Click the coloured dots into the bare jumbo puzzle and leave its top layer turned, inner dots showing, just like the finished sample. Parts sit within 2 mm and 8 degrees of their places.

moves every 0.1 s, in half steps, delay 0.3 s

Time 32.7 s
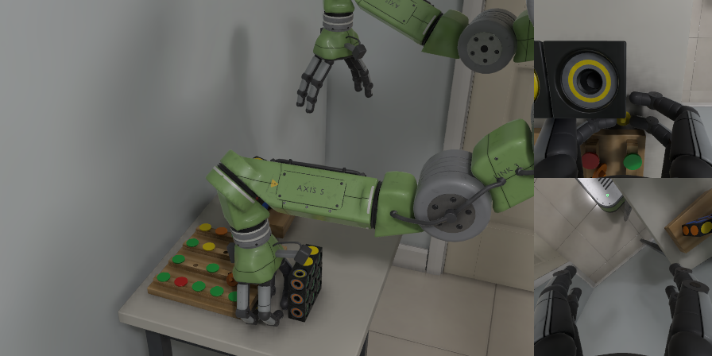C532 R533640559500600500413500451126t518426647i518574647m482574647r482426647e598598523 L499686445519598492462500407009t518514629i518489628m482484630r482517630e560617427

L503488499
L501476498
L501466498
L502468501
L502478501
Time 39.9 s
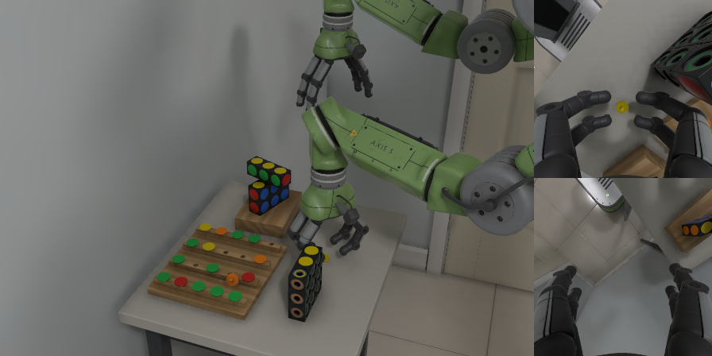C532 R533640559500600500413500451126t518426647i518574647m482574647r482426647e597599523 L523680477501600496408500461030t518523631i518477630m482477630r482523630e578615425

hold
hold
L499498497500512500500
L498498499500524500500
L496500498500534500500
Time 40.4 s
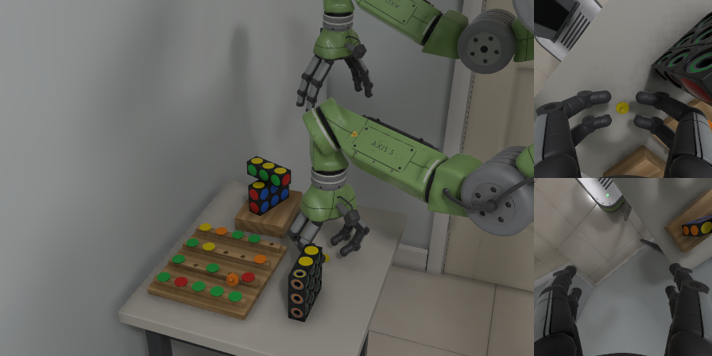C532 R533640559500600500413500451126t518426647i518574647m482574647r482426647e597599523 L524680477501600497408500461030t518523631i518477630m482477630r482523630e578615425

L496504498500536500500
L499516497500526500500
L501526498
L501526498
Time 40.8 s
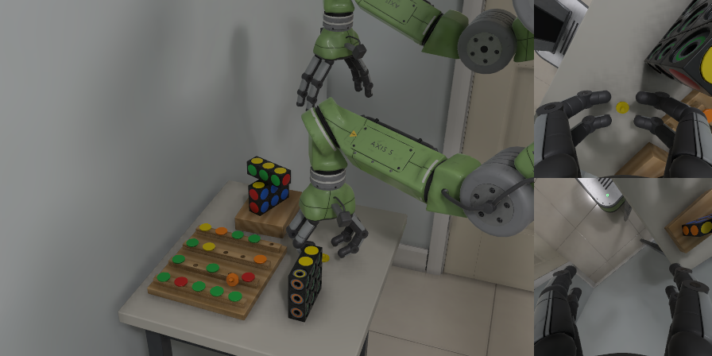C532 R533640559500600500413500451126t518426647i518574647m482574647r482426647e597599523 L523680477501600496402500478030t518523631i518477630m482477630r482523630e578615425

L501520498
hold
hold
hold
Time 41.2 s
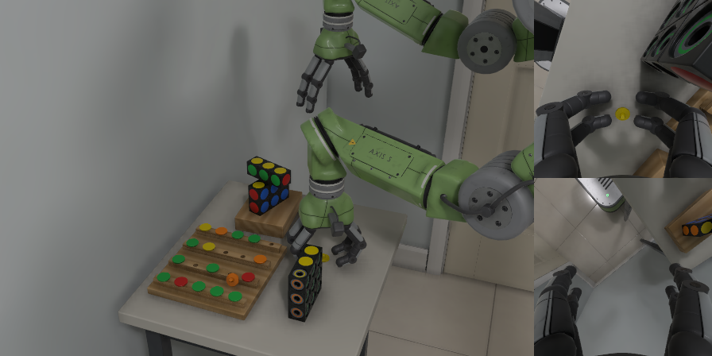C532 R533640559500600500413500451126t518426647i518574647m482574647r482426647e597599523 L523685477501600496401500486030t518523631i518477630m482477630r482523630e577616425

L503500499t500494500i500505500m500505500r500495500
Lm500510500r500490500
L501502498t500495500i500505500m500505500r500495500
L500500500t500497500i500505500m500505500r500495500
Li500505500m500501500r500499500
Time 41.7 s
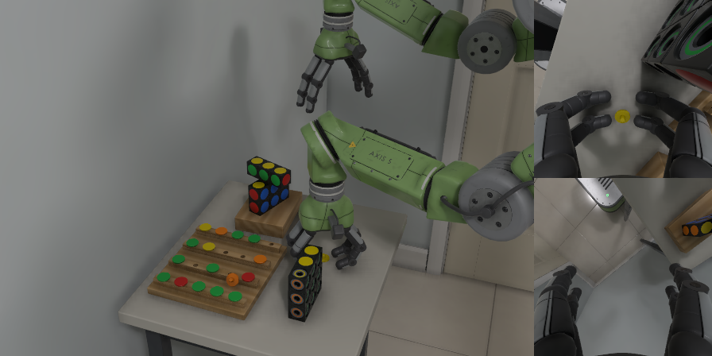C532 R533640559500600500413500451126t518426647i518574647m482574647r482426647e597599523 L523686477501600496401500486028t518522631i518478630m482478630r482522630e577617425

Lt500498500m500501500r500499500
Lt500497500m500500499r500500499
Lt500500499i500502499m500504498r500496498
Lt500499498i500505497m500507497r500493497
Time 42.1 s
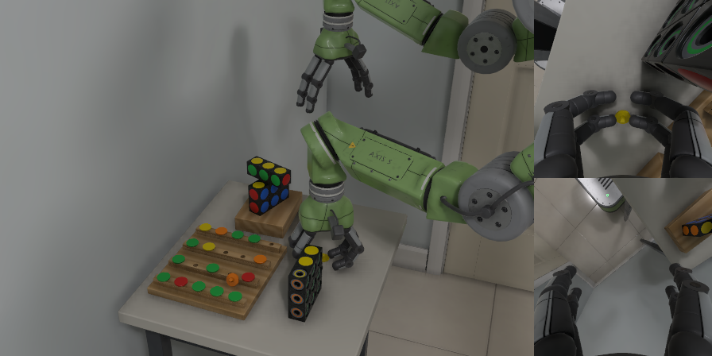C532 R533640559500600500413500451126t518426647i518574647m482574647r482426647e597599523 L522686477501600496401500486016t518516631i518484630m482484631r482517631e577617425

Lt500499498
hold
hold
L501494498
L501486498
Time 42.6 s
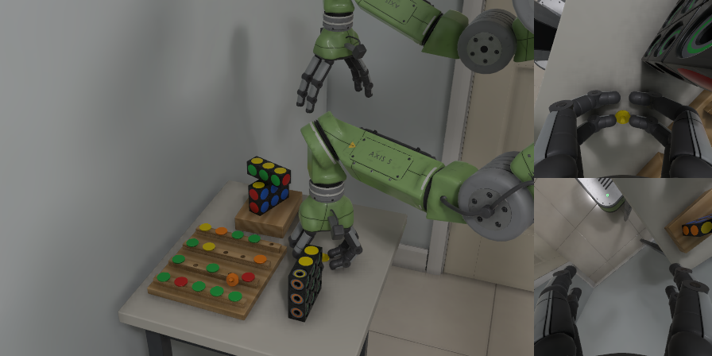C532 R533640559500600500413500451126t518426647i518574647m482574647r482426647e597599523 L523686477501600496401500486008t518514629i518490628m482484631r482516631e577617425

L503474499
L503466499
L501470498
L501478498
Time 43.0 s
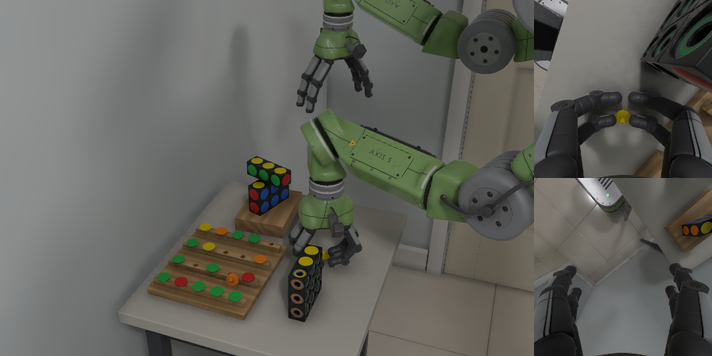C532 R533640559500600500413500451126t518426647i518574647m482574647r482426647e597599523 L522685477501600496401500486006t518513629i518491628m482484631r482516631e577617425

L501488498
hold
hold
L502496501502502501500
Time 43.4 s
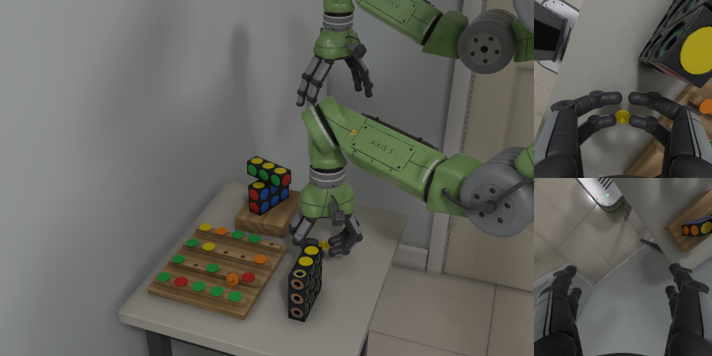C532 R533640559500600500413500451126t518426647i518574647m482574647r482426647e597599523 L522679477500600496401500486006t518513629i518491628m482484631r482516631e578615425

L500494500503506503500
L498494499505520513500
L496496498507534523500
L496498498507546532500
L494498499507556538500
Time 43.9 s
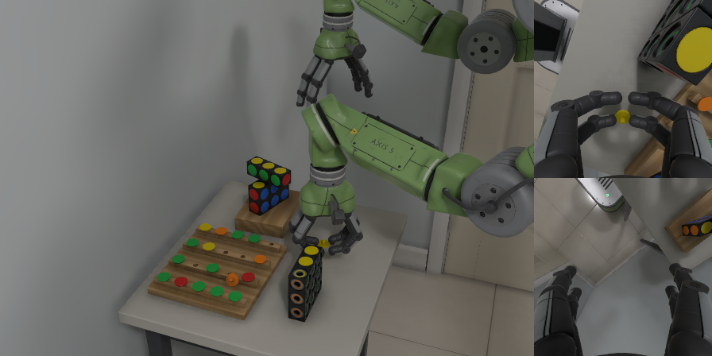C532 R533640559500600500413500451126t518426647i518574647m482574647r482426647e597599523 L522678477500600497401499487006t518513629i518491628m482484631r482516631e578615425

L494498499502560543500
L493496501499560546500
L495496502495558548500
L497494503492556551500
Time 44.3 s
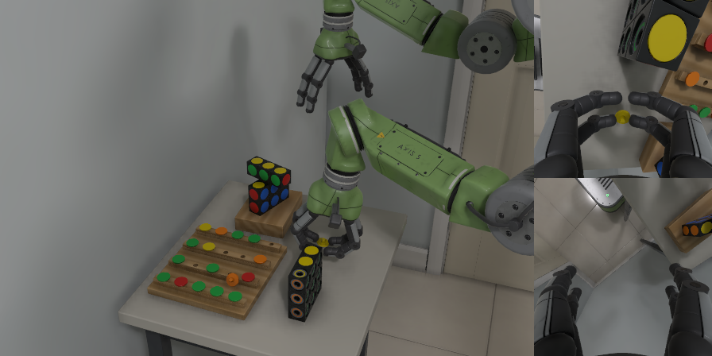C532 R533640559500600500413500451126t518426647i518574647m482574647r482426647e597599523 L521678477479598505404478518006t518513629i518491628m482484631r482516631e586618417

L498494504487552551500
L498494504484550554500
L500494504481548555500
L502492505479544556500
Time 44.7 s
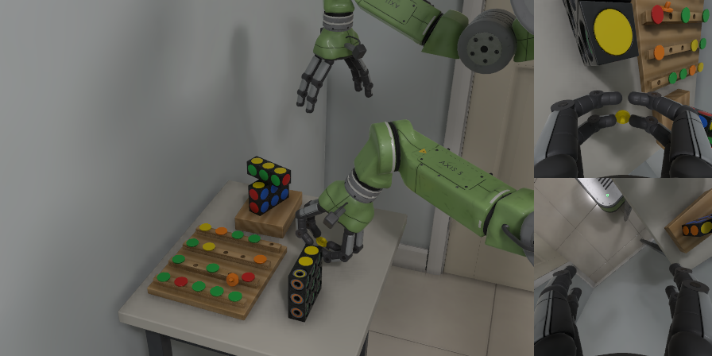C532 R533640559500600500413500451126t518426647i518574647m482574647r482426647e597599523 L518677478452586515432452555006t518513629i518491628m482484631r482516631e593619406

L503492503473540558500
L503492503471536559500
L505492504468532560500
L506492505467528562500
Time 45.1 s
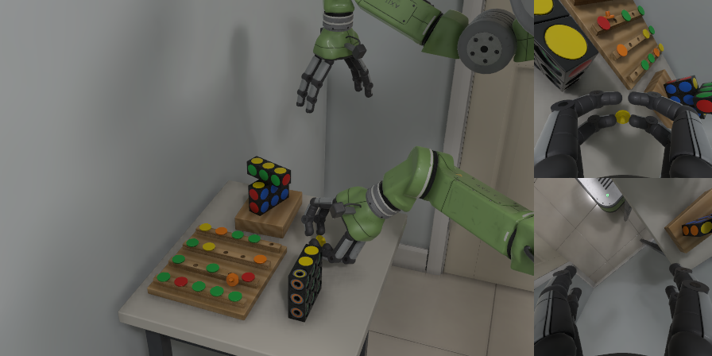C532 R533640559500600500413500451126t518426647i518574647m482574647r482426647e597599523 L517675480429566525476444580006t518513629i518491628m482484631r482516631e595619396

L508492506467524562500
L510494507465520561500
L508498506469514552500
L506504505477508540500
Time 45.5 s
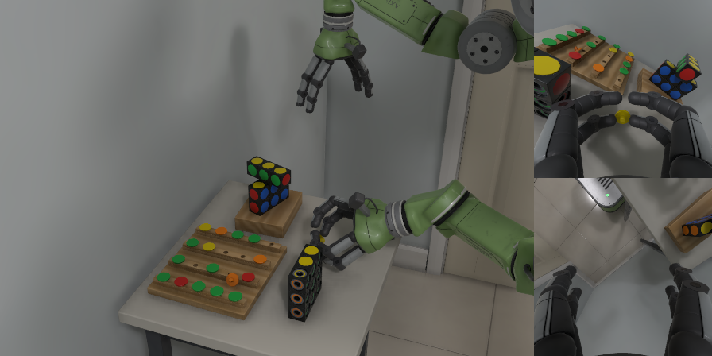C532 R533640559500600500413500451126t518426647i518574647m482574647r482426647e597599523 L518673481413539531517465592006t518513629i518491628m482484631r482516631e591621392

L505510503486504525500
L503514499e498514510
L501520498499500502500
L501526498
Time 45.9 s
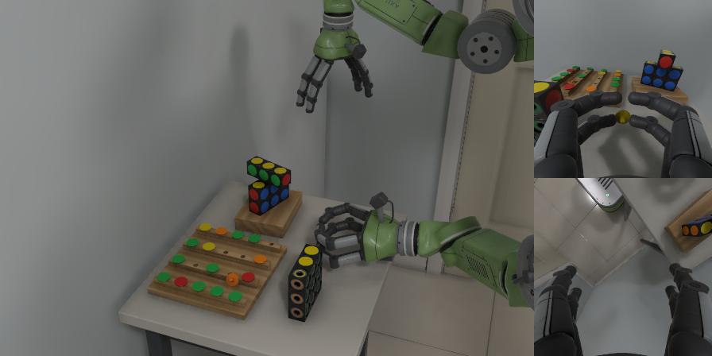C532 R533640559500600500413500451126t518426647i518574647m482574647r482426647e597599523 L519672482407514535535496594006t518513629i518491628m482484631r482516631e587624395

L503522499
L503516499
hold
hold
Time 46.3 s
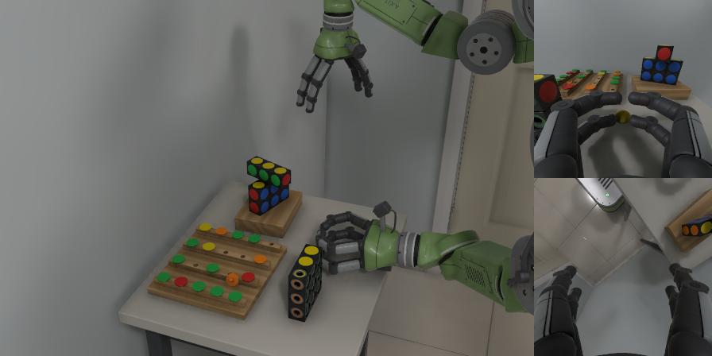C532 R533640559500600500413500451126t518426647i518574647m482574647r482426647e597599523 L519676482407510535535500594006t518513629i518491628m482484631r482516631e586626397

L501500498
hold
Li500499500
Lt500502500i500496501m500504497r500496497
L503502499t500507502i500491503m500498499r500502499
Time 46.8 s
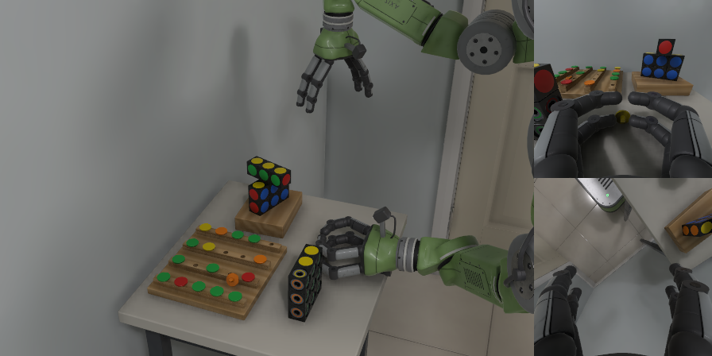C532 R533640559500600500413500451126t518426647i518574647m482574647r482426647e597599523 L519678482407510535535500594006t518513629i518491628m482484631r482516631e586626399

Lt500509502i500488503m500494500r500506500
Li500489502m500493500r500507500
L500498500
Li500497500r500502500
Lm500499500
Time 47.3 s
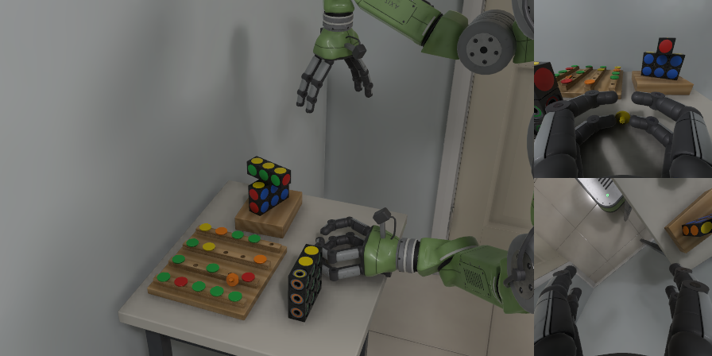C532 R533640559500600500413500451126t518426647i518574647m482574647r482426647e597599523 L519679482407510535535500594020t518519630i518484630m482482630r482518630e586627399

hold
L503490499
L503478499
L501468498
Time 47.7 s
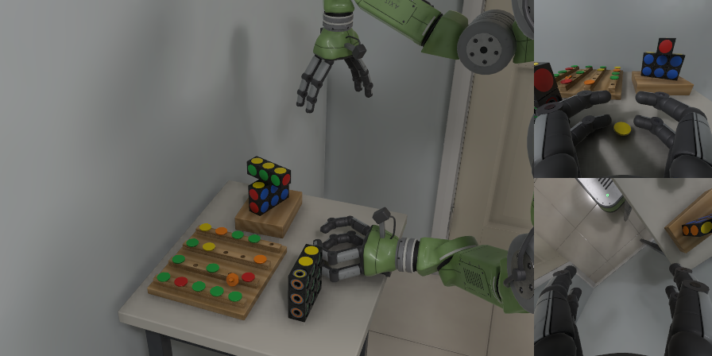C532 R533640559500600500413500451126t518426647i518574647m482574647r482426647e597599523 L519679483407510535535500594030t518523631i518477631m482477630r482523630e586627399

L500464500
L501472498
L503484499
hold
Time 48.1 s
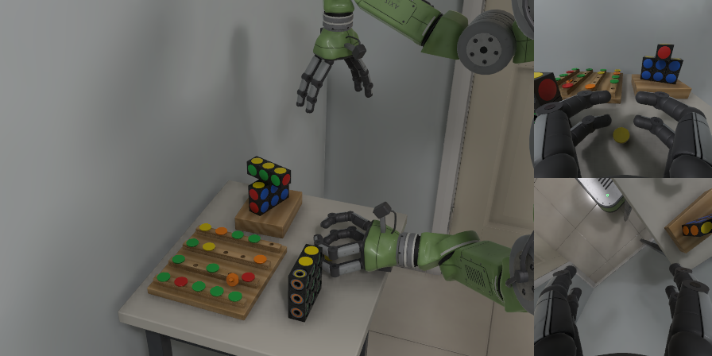C532 R533640559500600500413500451126t518426647i518574647m482574647r482426647e597599523 L519675482407511535535500594030t518523631i518477630m482477630r482523630e586626397

hold
hold
hold
hold
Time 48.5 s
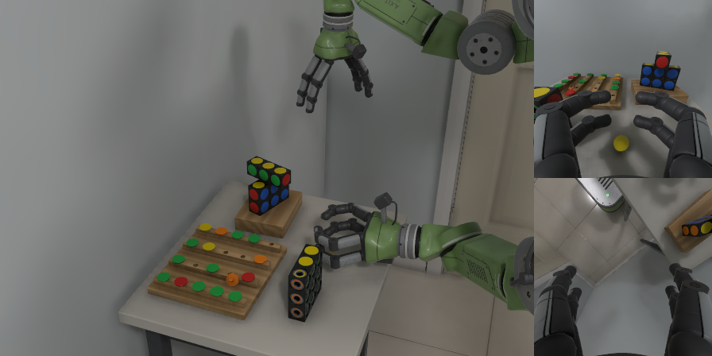C532 R533640559500600500413500451126t518426647i518574647m482574647r482426647e597599523 L519671482407511535535500594030t518523631i518477630m482477630r482523630e587625395

L503494499503500499500
L502488501507500494500
L505488503517496482500
L507490503533492467500
L510492507546488453500
L511492505555482444500
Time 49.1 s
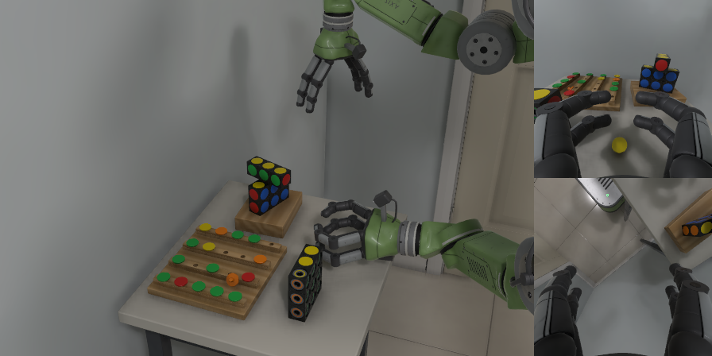C532 R533640559500600500413500451126t518426647i518574647m482574647r482426647e597599523 L519670483407512535535495594030t518523631i518477630m482477630r482523630e587624394

L510492507558476441500
L510490507558472441500
L507490508555466442500
L506488507553462443500
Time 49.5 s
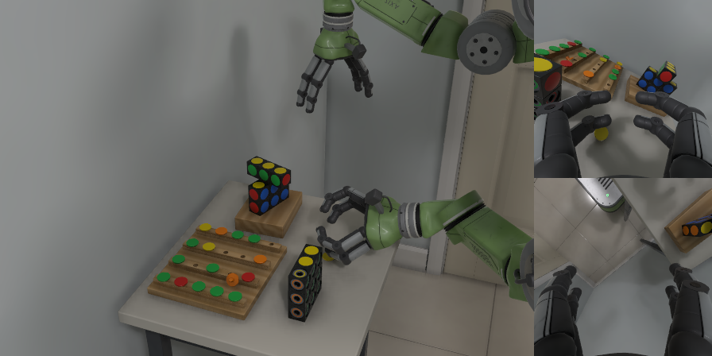C532 R533640559500600500413500451126t518426647i518574647m482574647r482426647e597599523 L521669484411532533516454587030t518523631i518477630m482477630r482523630e587623392

L502488505548458443500
L501488503547456445500
L498488504545450446500
L497490503542446447500
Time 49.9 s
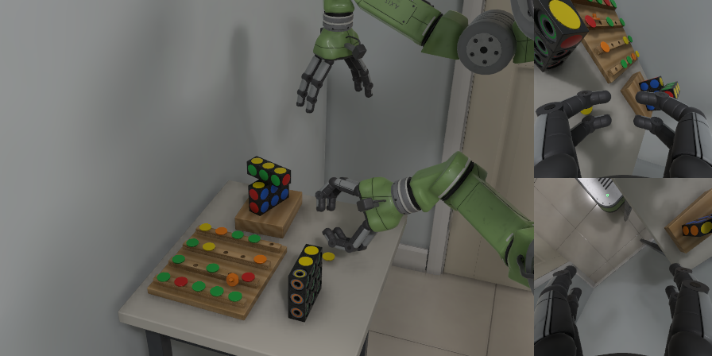C532 R533640559500600500413500451126t518426647i518574647m482574647r482426647e597599523 L523668485421553530472425560030t518523631i518477630m482477630r482523630e589621392

L495490502538444447500
L494492499535440448500
L494494499532436451500
L493494497529434452500
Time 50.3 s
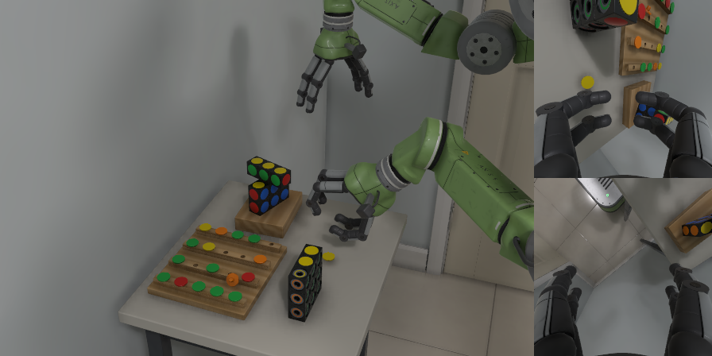C532 R533640559500600500413500451126t518426647i518574647m482574647r482426647e597599523 L522666486435572524429431515030t518523631i518477630m482477630r482523630e591621398

L492496494524432454500
L492500494519428454500
L493512492516426457500
L493528492512426459500
